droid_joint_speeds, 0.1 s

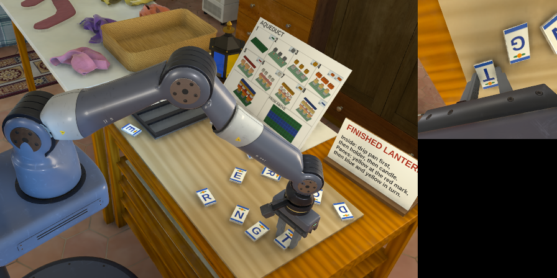R joints 51 69 54 0 57 132, 435 -458 22, -1 1 -100, 6 100 1, 34. Torso joints 539. Base. Camera -203 -763 878, 56 53 -64, 72 -69 6

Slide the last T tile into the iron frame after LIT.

[0.00, -0.12, 0.03, 0.00, 0.08, 0.00, 1.00, 0.001, 0.000, 0.000, 0.00]
